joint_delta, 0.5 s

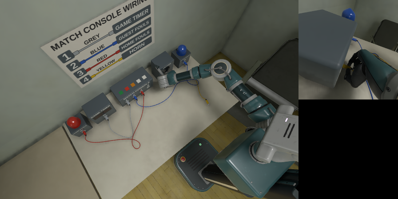R joints 91 10 -121 66 -112 88 -18, 669 -107 35, 36 -4 -93, -6 -100 2, 0, tips 16 36 106, 18 56 108, 7 45 63, -10 43 56, -22 42 51. Torso joints 616. Base. Camera 255 325 1042, 33 -20 -92, -60 -80 -4

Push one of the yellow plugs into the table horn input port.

R500504504503494501501500t502508496i502491495m500500500r500500500l500500500 B500500500
